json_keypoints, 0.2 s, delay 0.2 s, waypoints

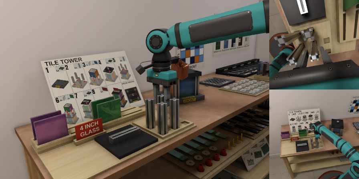R 459 282 103, 0 0 -100, 98 19 0, 40. Base. Camera -189 708 371, 87 -42 -27, -45 -89 -5
{"arm": {"points": [458.9, 281.8, 222.5, 429.3, 276.4, 102.5, 488.4, 287.9, 102.5]}, "base": [0.0, 0.0, 0.000]}

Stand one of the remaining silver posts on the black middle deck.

{"arm": {"points": [459.4, 282.0, 222.9, 449.1, 280.2, 103.0, 468.9, 284.0, 102.9]}, "base": [-0.5, -0.2, 0.000]}
